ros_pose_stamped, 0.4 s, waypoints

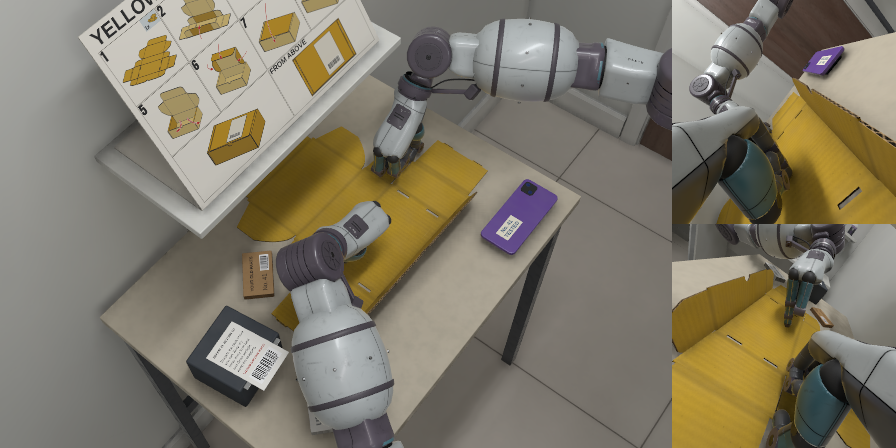R 908 -87 0, 0 2 -100, -2 100 2, 5, tips 24 24 134, 30 44 90, 8 54 93. L 856 82 21, 32 -26 -91, 7 97 -25, 0, tips 30 -55 100, 25 -62 154, 8 -54 93. Base. Camera 323 662 1338, 38 -37 -85, -75 -66 -5
right_pose: {position: {x: 0.9079, y: -0.0875, z: 0.0001}, orientation: {x: -0.009, y: 1.000, z: 0.009, w: 0.002}}
right_gripper: {position: 0.0050}
right_thumb: {thumb_x: 0.0243, thumb_y: 0.0238, thumb_z: 0.1339}
right_index: {index_x: 0.0296, index_y: 0.0443, index_z: 0.0903}
right_middle: {middle_x: 0.0083, middle_y: 0.0542, middle_z: 0.0934}
left_pose: {position: {x: 0.8556, y: 0.0816, z: 0.0211}, orientation: {x: 0.013, y: 0.978, z: -0.129, w: 0.163}}
left_gripper: {position: 0.0000}
left_thumb: {thumb_x: 0.0296, thumb_y: -0.0545, thumb_z: 0.0998}
left_index: {index_x: 0.0254, index_y: -0.0615, index_z: 0.1542}
left_middle: {middle_x: 0.0082, middle_y: -0.0542, middle_z: 0.0931}
base: {forward: 0.0000, left: 0.0000, turn_left: 0.000}

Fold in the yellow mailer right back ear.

right_pose: {position: {x: 0.9098, y: -0.0759, z: 0.0198}, orientation: {x: -0.019, y: 0.989, z: 0.138, w: 0.041}}
right_gripper: {position: 0.0031}
right_thumb: {thumb_x: 0.0243, thumb_y: 0.0265, thumb_z: 0.1327}
right_index: {index_x: 0.0295, index_y: 0.0441, index_z: 0.0906}
right_middle: {middle_x: 0.0083, middle_y: 0.0550, middle_z: 0.0931}
left_pose: {position: {x: 0.8573, y: 0.0767, z: 0.0041}, orientation: {x: 0.014, y: 0.979, z: -0.124, w: 0.159}}
left_thumb: {thumb_x: 0.0296, thumb_y: -0.0548, thumb_z: 0.0996}
left_index: {index_x: 0.0214, index_y: -0.0695, index_z: 0.1562}
left_middle: {middle_x: 0.0081, middle_y: -0.0542, middle_z: 0.0934}
base: {forward: 0.0000, left: 0.0000, turn_left: -0.001}
